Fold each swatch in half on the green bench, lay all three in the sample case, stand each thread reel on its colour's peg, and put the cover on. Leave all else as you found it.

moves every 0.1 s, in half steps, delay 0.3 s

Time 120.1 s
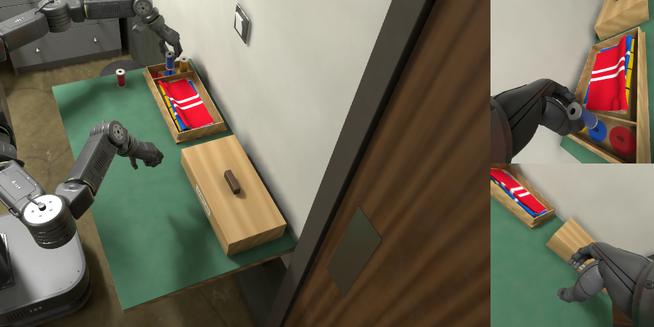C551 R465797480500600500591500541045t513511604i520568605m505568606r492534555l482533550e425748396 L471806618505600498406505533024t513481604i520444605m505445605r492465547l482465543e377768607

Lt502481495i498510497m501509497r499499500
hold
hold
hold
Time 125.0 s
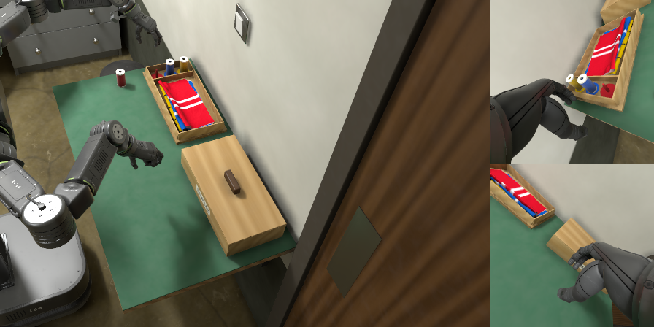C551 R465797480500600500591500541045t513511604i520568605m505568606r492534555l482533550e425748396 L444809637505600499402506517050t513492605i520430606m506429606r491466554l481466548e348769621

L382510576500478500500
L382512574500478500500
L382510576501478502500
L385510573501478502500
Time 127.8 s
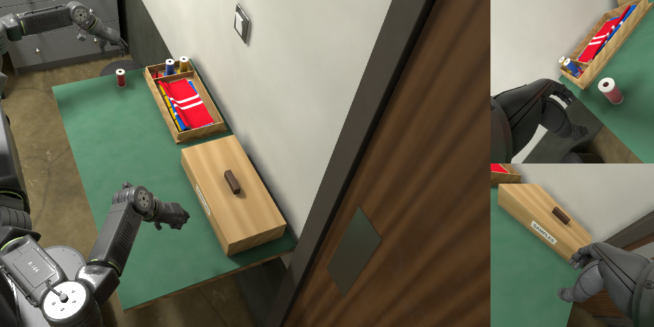C551 R490798424500600500591500541045t513511604i520568605m505568606r492534555l482533550e449748341 L421814614505600501402505483050t512492605i520430606m505429606r491466555l481466549e337768566

B500481500
hold
hold
hold
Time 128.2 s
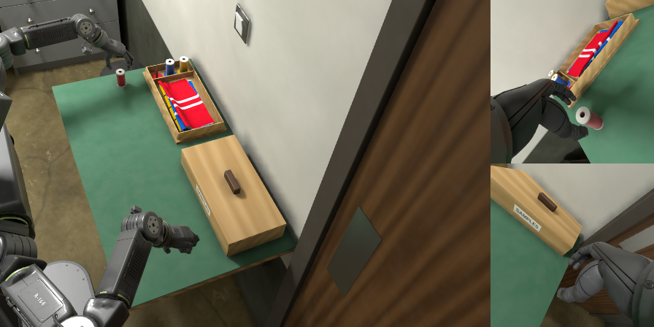C551 R496798411500600500591500541045t513511604i520568605m505568606r492534555l482533550e455748328 L427814601505600501402505483050t512492605i520430606m505429606r491466555l481466549e343768553

hold
hold
hold
L497498499
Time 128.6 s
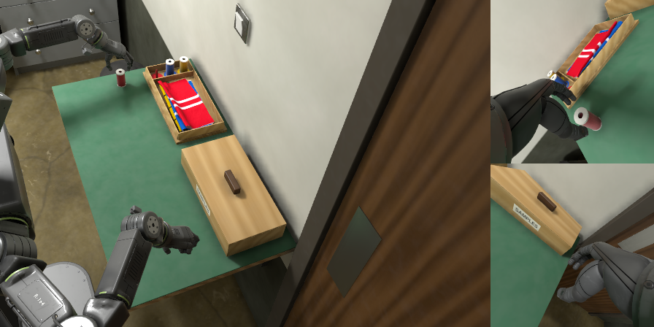C551 R495797412500600500591500541045t513511604i520568605m505568606r492534555l482533550e455748328 L426814602505600500402505483050t512492605i520430606m505429606r491466555l481466549e343768553

hold
L494500502
L494498502
hold
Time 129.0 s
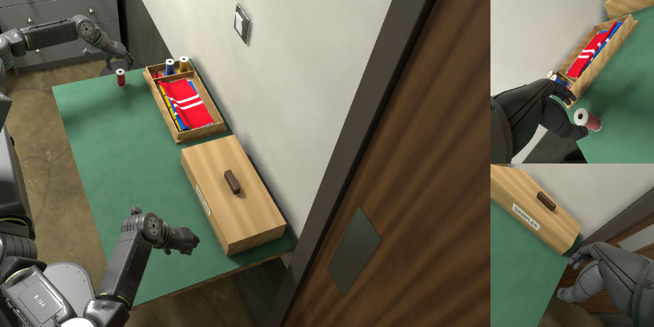C551 R496797411500600500591500541045t513511604i520568605m505568606r492534555l482533550e455748328 L426814601505600501402505483050t512492605i520430606m505429606r491466555l481466549e343768553

hold
hold
L500510500t500498500i500501500m500503500l501501501
L500522500t500496500i500503500m500506500
L500530500t500496500i500504500
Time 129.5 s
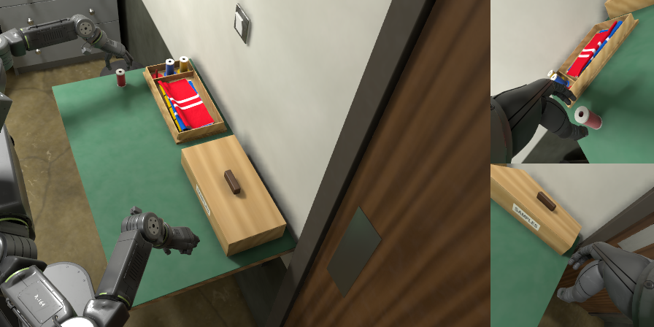C551 R496797411500600500591500541045t513511604i520568605m505568606r492534555l482533550e455748328 L426814602505600501402505483050t512492605i520430606m505429606r491466555l481466549e343768553

L500530500t500496500i500504500m500506500
L499526498t500496500i500505500m500506500
L499518498t500496500i500506500m500506500
L499510498t500496500i500506500m500506500
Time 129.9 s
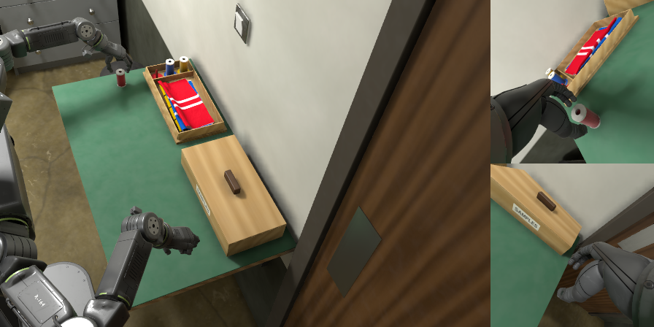C551 R496797411500600500591500541045t513511604i520568605m505568606r492534555l482533550e455748328 L426818602505600501402505483043t513489605i520433606m505434606r491466555l482467550e344768553

Lt500495500i500507500m500507500
Lt500495500i500507500m500506500
Lt500495499i500507499m500507499
Lt500496499i500503499m500503499
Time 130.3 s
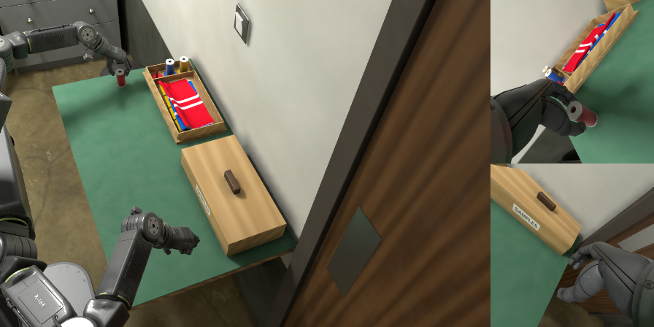C551 R496797411500600500591500541045t513511604i520568605m505568606r492534555l482533550e455748328 L426821602505600501402505483030t513484605i520440606m505443606r491466555l482467550e344769553

Lt501489497i499505498m500505497r500500499l500500499
Lt502481496i499508498m500507497r500500497l500500498
Lt502480495i499509497m500508496l501500498
L499486498503498501500i499510497l501500498
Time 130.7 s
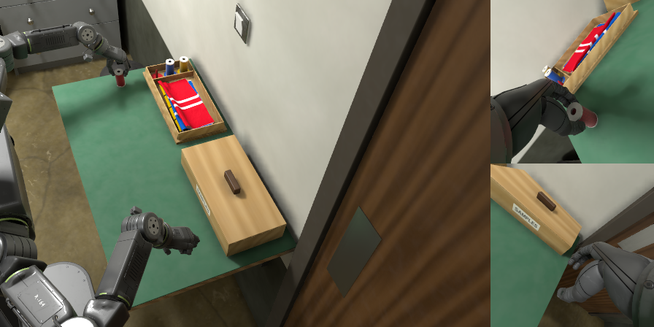C551 R496797411500600500591500541045t513511604i520568605m505568606r492534555l482533550e455748328 L426822602505600501402505483026t513483604i520443605m505446606r491466555l482467550e344769553

L501466497503496501500m499509496r500500498l501499498
L511454500500488500500r500500498
L525456507500476500500r500500498l500500498
L538460512500464500500
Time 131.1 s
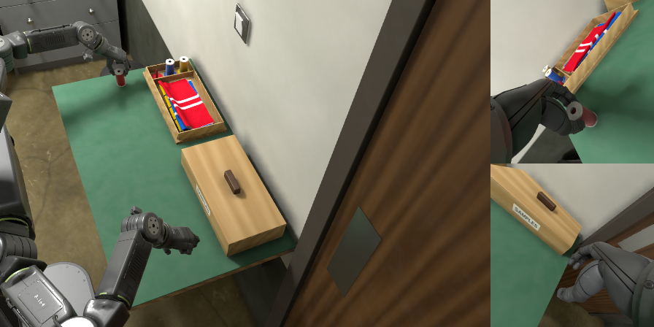C551 R496797411500600500591500541045t513511604i520568605m505568606r492534555l482533550e455748328 L426821603505600501402505483024t513482604i521444605m506446605r491466553l483467547e344769553

L546466515500456500500m500508497r500500498l500500498
L547466515502452499500
L549466514502452499500
L549468514502452499500r500499498l500499499
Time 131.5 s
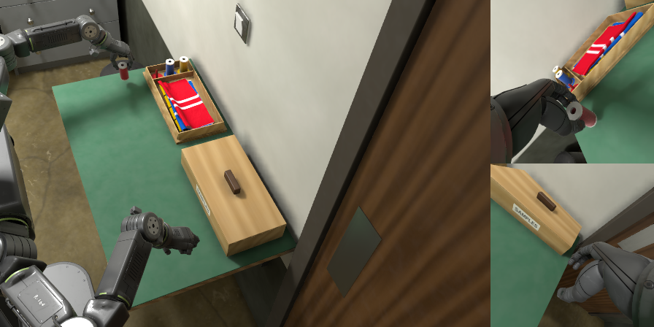C551 R495797411500600500591500541045t513511604i520568605m505568606r492534555l482533550e455748328 L431814604504600502405505468024t513482604i521444605m504446605r492466551l482467545e346768554

L548472516501452497500
L548478516501452497500
L548484516502452499500
L549490514502452499500
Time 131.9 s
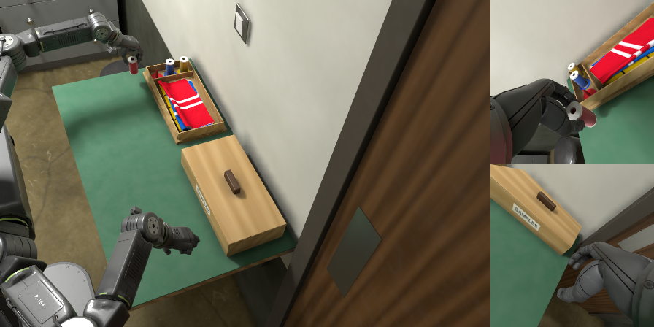C551 R495797411500600500591500541045t513511604i520568605m505568606r492534555l482533550e455748328 L439808607504600503418505443024t513482604i521444605m505446605r492466548l482466544e353768555

L549494514502452499500e575494497
L547496515502454499500
L546496515502456499500
L540498511500462500500
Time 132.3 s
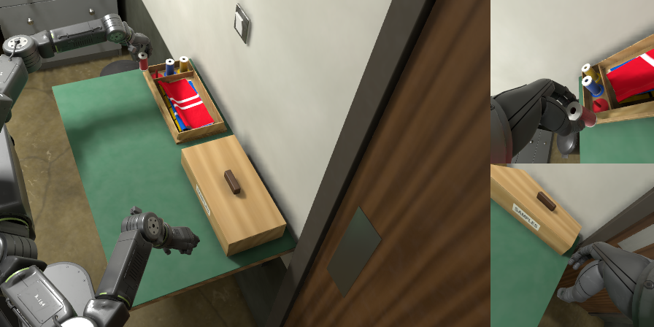C551 R496797411500600500591500541045t513511604i520568605m505568606r492534555l482533550e455748328 L448806610503600504438505422024t513482604i521444605m505446605r492465548l482466544e363768555

L530498509501468502500
L519498505501478502500
hold
hold
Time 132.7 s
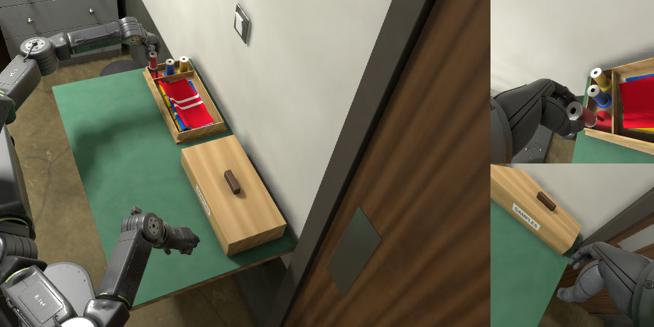C551 R496797411500600500591500541045t513511604i520568605m505568606r492534555l482533550e455748328 L456806613502600505461505408024t513482604i521444605m505446605r492465548l482466544e379767552

hold
hold
L499500498
L501502497497500499500
L501506497497500497500
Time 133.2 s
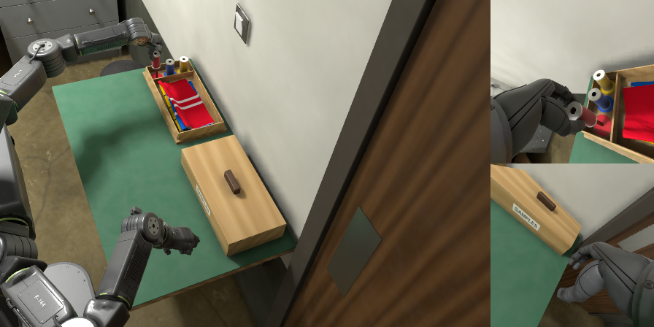C551 R496797411500600500591500541045t513511604i520568605m505568606r492534555l482533550e455748328 L457806613501600505466505406024t513482604i521444605m505446605r492465548l482466544e382767552

L501508497495500498500
L500510496
L500512496
L498512496
